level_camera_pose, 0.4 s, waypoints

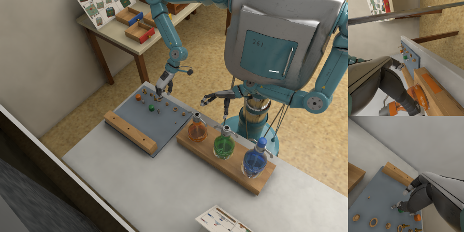R -133 978 818, -4 100 -3, -81 -4 -58, 13, tips 15 27 125, 15 66 125, 6 44 74. L 103 1043 752, -54 57 -62, 76 0 -66, 96, tips 16 19 119, 21 -113 121, 4 -113 122. Base. Camera 1896, -7 82 57, 100 9 0
R467744455496600497419496442013t500500500i500500500m500500500 L526761438446557438576500434096t500500500i500500500m500500500 B500500500

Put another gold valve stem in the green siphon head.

R452754473496600498414495449000t501514496i502485496m500500497 Li500497498
